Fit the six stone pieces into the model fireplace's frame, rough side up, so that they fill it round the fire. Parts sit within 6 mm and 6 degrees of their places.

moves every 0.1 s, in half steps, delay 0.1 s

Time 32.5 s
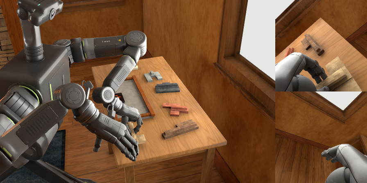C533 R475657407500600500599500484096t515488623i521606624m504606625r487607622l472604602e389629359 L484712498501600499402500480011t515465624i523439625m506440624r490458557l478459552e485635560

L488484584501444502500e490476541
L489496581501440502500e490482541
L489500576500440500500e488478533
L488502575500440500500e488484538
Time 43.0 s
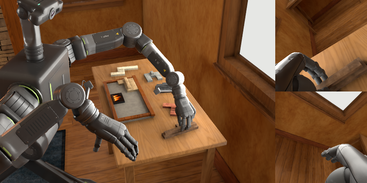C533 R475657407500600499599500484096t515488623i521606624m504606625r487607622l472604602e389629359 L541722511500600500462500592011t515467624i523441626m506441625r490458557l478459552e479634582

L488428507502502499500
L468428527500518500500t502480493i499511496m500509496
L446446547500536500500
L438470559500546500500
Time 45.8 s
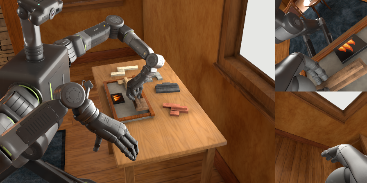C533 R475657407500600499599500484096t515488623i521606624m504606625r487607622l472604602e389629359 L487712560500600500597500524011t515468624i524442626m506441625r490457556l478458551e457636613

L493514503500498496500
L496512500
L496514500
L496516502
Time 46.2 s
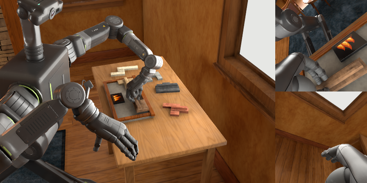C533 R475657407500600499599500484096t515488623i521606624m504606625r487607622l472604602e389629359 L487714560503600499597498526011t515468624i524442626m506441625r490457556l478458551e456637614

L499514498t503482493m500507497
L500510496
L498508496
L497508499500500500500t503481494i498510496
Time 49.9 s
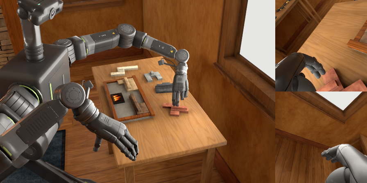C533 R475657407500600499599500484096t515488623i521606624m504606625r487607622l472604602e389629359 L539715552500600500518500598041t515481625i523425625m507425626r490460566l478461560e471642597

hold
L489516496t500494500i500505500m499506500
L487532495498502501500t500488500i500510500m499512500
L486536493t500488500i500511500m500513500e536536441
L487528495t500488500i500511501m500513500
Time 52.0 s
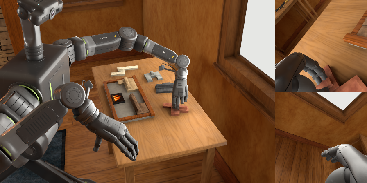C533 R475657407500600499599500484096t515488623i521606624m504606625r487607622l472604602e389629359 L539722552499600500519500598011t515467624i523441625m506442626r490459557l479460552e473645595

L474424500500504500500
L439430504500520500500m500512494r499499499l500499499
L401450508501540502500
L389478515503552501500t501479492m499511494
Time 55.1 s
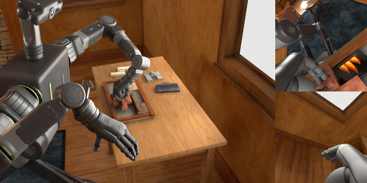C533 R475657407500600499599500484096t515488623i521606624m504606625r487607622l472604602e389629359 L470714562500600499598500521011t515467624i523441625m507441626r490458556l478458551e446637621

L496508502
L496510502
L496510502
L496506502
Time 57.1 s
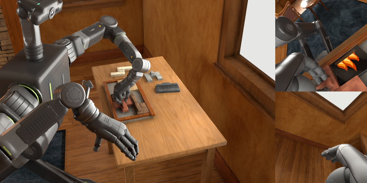C533 R475657407500600499599500484096t515488623i521606624m504606625r487607622l472604602e389629359 L470718562501600499598499521011t515467624i523441625m507442626r490458556l478458551e447638620

L491504508499500498500
L491506508
L492506506
hold
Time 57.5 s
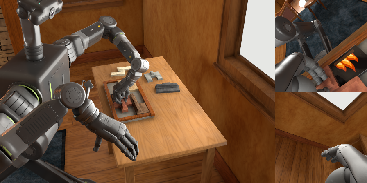C533 R475657407500600499599500484096t515488623i521606624m504606625r487607622l472604602e389629359 L470719563502600499598498521011t515468625i523441625m507442625r490458556l478458551e446639621

Lt501479492i499506498
hold
hold
L494504502t500489497i500503499m499505498
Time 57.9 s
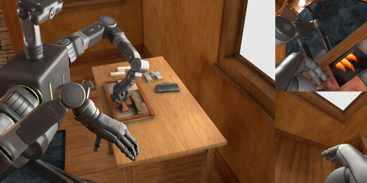C533 R475657407500600499599500484096t515488623i521606624m504606625r487607622l472604602e389629359 L470719563502600499598498521011t515468624i523441625m507442625r490458556l478458551e446639621

Lt500500501i500501500m500501500
Lt500501500i500499500m500499500
L494500502t500501500i500498500m500498500
L496498502t500501499i500497500m500497500
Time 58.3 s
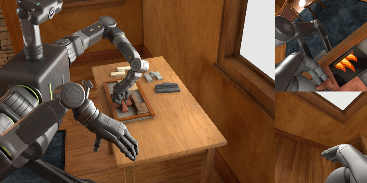C533 R475657407500600499599500484096t515488623i521606624m504606625r487607622l472604602e389629359 L469719563502600499598498521014t515471625i523441625m506441626r490458556l478458551e446639621

L496492502t500501499i500497500m500497500
L495472509t501507499i500491500m500490500r500500503l501502502
L495454519500502500500t501512499i500486500m500486499r500501504l500501503
L492452553500518500500t500509500i500489500m500488500r501503504l501502506
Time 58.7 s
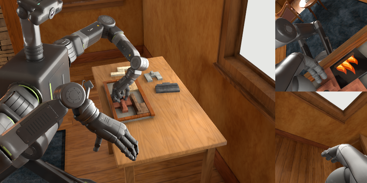C533 R475657407500600499599500484096t515488623i521606624m504606625r487607622l472604602e389629359 L469715564502600499598498521026t515475624i523434625m506434626r490458558l478459552e444638622

L491462591503536501500r500501505l500501504
L491478615503548501500r500501505
L490494619503556501500r500500504l500500502
L490500618503560501500
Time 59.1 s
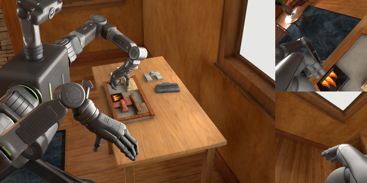C533 R475657407500600499599500484096t515488623i521606624m504606625r487607622l472604602e389629359 L468708583502600499600498493042t515482624i523425625m506425626r490460564l478460557e434639627

L490502613503562501500r500500502l501500502
L490502609503562501500r500500501
L490502609503562501500
L489502607503562501500l500501501
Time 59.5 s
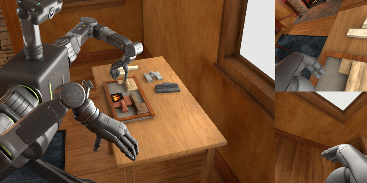C533 R475657407500600499599500484096t515488623i521606624m504606625r487607622l472604602e389628359 L467708607501600498587498450042t515482624i523425625m506425626r490460566l479460559e420642631

L489502607503562501500
L490502609504562498500
L492502612504564498500
L491502617504564500500
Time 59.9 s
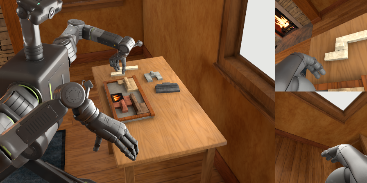C533 R475657407500600499599500484096t515488623i521606624m504606625r487607622l472604602e389628359 L465708629500600499557499418042t515482624i523425625m506425626r490460566l478461560e403645632

L490502619503562501500e462498497
L490508618502552499500e474502496
L491516611503542497500e488496498
L493532579504526498500e517496504
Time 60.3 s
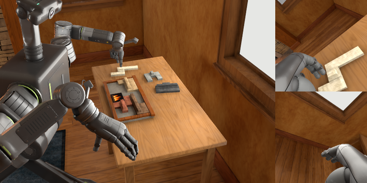C533 R475657407500600499599500484096t515488623i521606624m504606625r487607622l472604602e390629359 L463709654499600499519499402042t515482624i523425625m506425626r490460566l478461560e387646630

L495540544502512499500
L498530516
hold
hold
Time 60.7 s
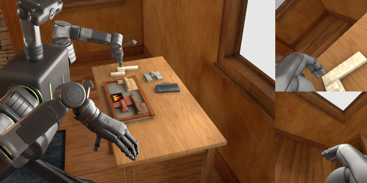C533 R475657407500600499599500484096t515488623i521606624m504606625r487607622l472604602e390629359 L463715663500600500511500401042t515482624i523425625m506425626r490460566l478461560e384646630

L496502500
L497504499t500497500i500502500m500503500
L499518498t500492500i500508500m500509500
L501532497t500488500i500511500m500513500
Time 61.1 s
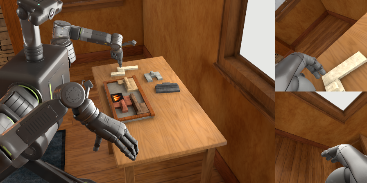C533 R475656407500600499599500484096t515488623i521606624m504606625r487607622l472604602e390629359 L463715663500600500511500401039t515480624i523427625m506427626r490460566l478461560e384646630

L499534498500498500500t500489500i500511500m500513499
L497530499t500490500i500511500m500506499
L497520497t500492500i500505500m500505500
L497512499t500502500i500505500m500500501
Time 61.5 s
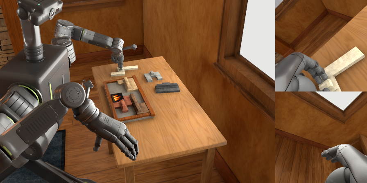C533 R475657407500600499599500484096t515488623i521606624m504606625r487607622l472604602e390629359 L463722663500600500512500401014t515468625i524440626m506439625r490460566l478461560e387645631

Lt501492497i499504498m500505498r500500499l501499499
Lt502481492i498509496m499510494r500500497l501500497
Lt503474489i498511495m499513493l501500497
Lt503474489i498512495r500500497l501500497
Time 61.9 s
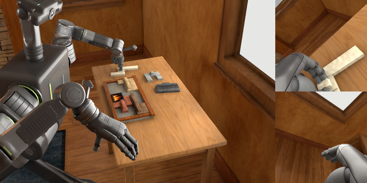C533 R475657407500600499599500484096t515488623i521606624m504606625r487607622l472604602e390629359 L463723663500600500512500401011t515467624i523441625m506441625r490460564l479461558e388645631

Lt504474489i498513495m499513494r500500497l501500497
Lr500500497
Lr500500497l500500498
hold
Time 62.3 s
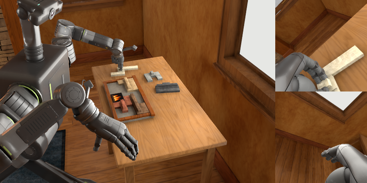C533 R475657407500600499599500484096t515488623i521606624m504606625r487607622l472604602e390629359 L464723663500600500511500401010t515466623i523441625m505441625r490460560l479461554e388645631

Lr500499497l500499498
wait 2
Lt503474489r499499499l500499499
L497500497
hold
Lr500499499l500499499
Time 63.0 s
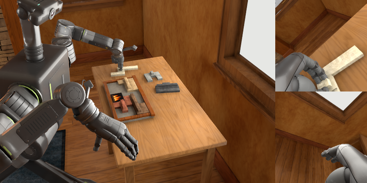C533 R475657407500600499599500484096t515488623i521606624m504606625r487607622l472604602e390629359 L464723662500600500511500401010t514466623i523441625m505441625r490459557l479459552e388645631

hold
hold
L497484499r500498499
L497466497e521506504
L497442493
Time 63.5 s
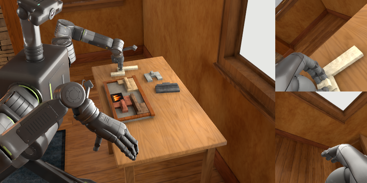C533 R475657407500600499599500484096t515488623i521606624m504606625r487607622l472604602e390629359 L464722662500600500512500401010t515466623i523441625m505441625r490458556l478458551e388645631

L501422482501504497500
L509432446500524500500
L517454412500542500500e517500504
L520478400500554500500e519500505
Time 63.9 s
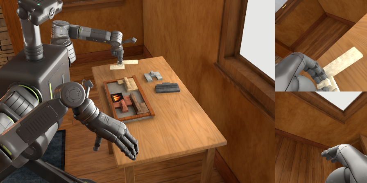C533 R475656408500600499599500484096t515488623i521606624m504606625r487607622l472604602e390629359 L465708657500600500504500400010t515466623i523441625m505441625r490457556l478458551e382645630

L518492405500558500500t503475490e522498506
L516500410500558500500e527492508
L518502414499558498500e530494509
L517500417497558499500e531494511
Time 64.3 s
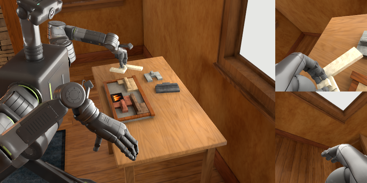C533 R475657407500600499599500484096t515488623i521606624m504606625r487607622l472604602e390629359 L469706636500600501464501407010t515466624i523441625m505441625r490457556l478458551e378645628

L515500418498560501500e538496512
L517500417500558500500e544496516
L518500414499558498500e551494517
L518500410497558499500e563494519
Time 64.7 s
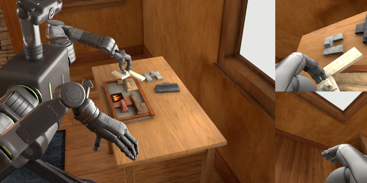C533 R475656407500600499599500484096t515488623i521606624m504606625r487607622l472604602e390629359 L474706618500600501427500431010t515466624i523441625m505441625r490457556l478458551e377644628

L518500405497558499500e574496520
L517506408500550500500e593496523
L515516413500542500500e601502522
L512526441499524498500e598504517
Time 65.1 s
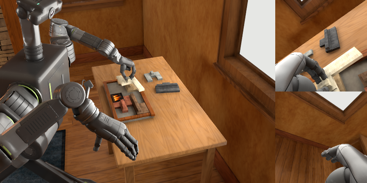C533 R475656407500600499599500484096t515488623i521606624m504606625r487607622l472604602e390628359 L478706598500600501406500466010t515466624i523441625m505441625r490457556l478458551e383642630

L504532470497508499500
L499520492t502475490
L494510501
R496500500
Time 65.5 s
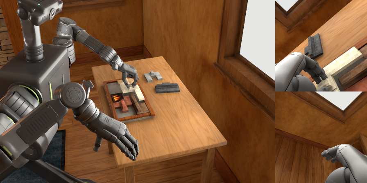C533 R475657407500600499599500484096t515488623i521606624m504606625r487607622l472604602e390629359 L481712589500600500403500477010t515466624i523441625m505441625r490457556l478458551e390642631

hold
hold
hold
hold
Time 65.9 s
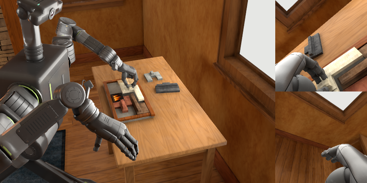C533 R475657407500600499599500484096t515488623i521606624m504606625r487607622l472604602e390629359 L480712589500600500403500477010t515466624i523441625m505441625r490457556l478458551e390642631

L497502503
hold
hold
hold
L496506502494502496500
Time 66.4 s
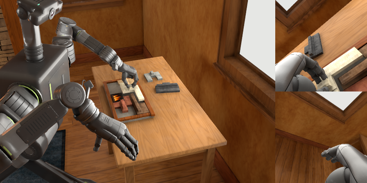C533 R475657407500600499599500484096t515488623i521606624m504606625r487607622l472604602e390629359 L480712589500600500403500477010t515466624i523441625m505441625r490457556l478458551e390642631

L495514504491504493500
L493514505491502495500
L494512502
L496510502499500498500
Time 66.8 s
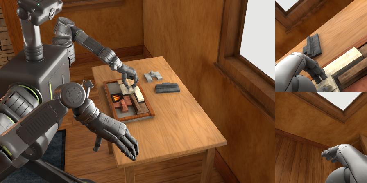C533 R475657407500600499599500484096t515488623i521606624m504606625r487607622l472604602e390629359 L480714590503600495402502478010t515466624i523441625m505441625r490457556l478458551e388642631

L498508501t501476490
L496510502
L496512500
hold
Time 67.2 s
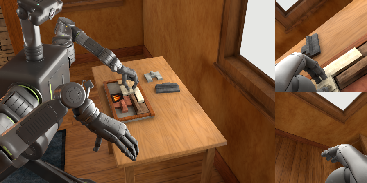C533 R475657407500600499599500484096t515488623i521606624m504606625r487607622l472604602e390629359 L480717590503600495402502478010t514466623i523441625m505441625r490457556l478458551e389642631

L496502502
hold
hold
L496504502500498500500
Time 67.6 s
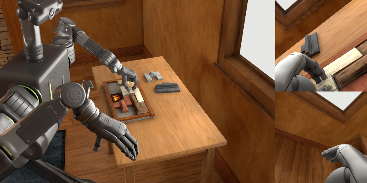C533 R475657407500600499599500484096t515488623i521606624m504606625r487607622l472604602e390629359 L481717590504600495402502478010t514466623i523441625m505441625r490457556l478458551e389642631

L496506500500496500500
L499506498
L502506499
L501506502
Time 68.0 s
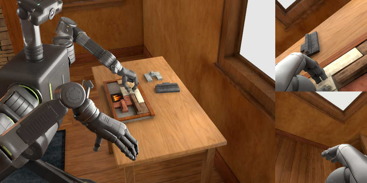C533 R475657407500600499599500484096t515488623i521606624m504606625r487607622l472604602e390629359 L481719589504600495403502476010t514466623i523441625m505441625r490457556l478458551e391642631

L498506501
hold
hold
hold
L497504503t501487496i499507498m500507497
